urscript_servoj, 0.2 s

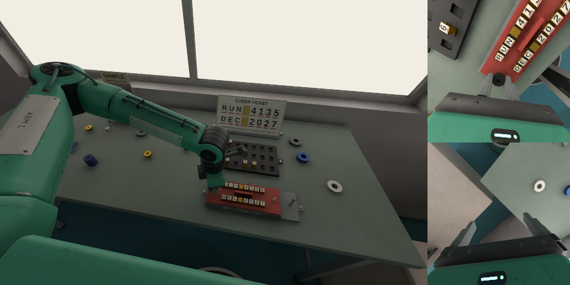R joints 100 91 -83 110 -85 106 -124, 429 -549 231, -1 -1 -100, 58 81 -1, 110. L joints 97 28 -109 124 85 -74 -152, 420 63 55, 1 0 -100, -93 -36 -1, 27. Torso joints 624. Base. Camera 134 11 566, 69 12 -72, 17 -99 0
servoj([1.7373, 1.5811, -1.4446, 1.9208, -1.4752, 1.8499, -2.1664]) # right
rq_move(0) # right
servoj([1.6893, 0.4803, -1.9022, 2.1641, 1.4911, -1.2879, -2.6607]) # left
rq_move(192) # left
set_torso([0.624])
set_base([0.000, 0.000, 0.0000])

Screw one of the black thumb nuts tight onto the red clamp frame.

servoj([1.6896, 0.4796, -1.9016, 2.1636, 1.4931, -1.2890, -2.6611]) # left
rq_move(166) # left
set_base([0.000, 0.000, -0.0004])
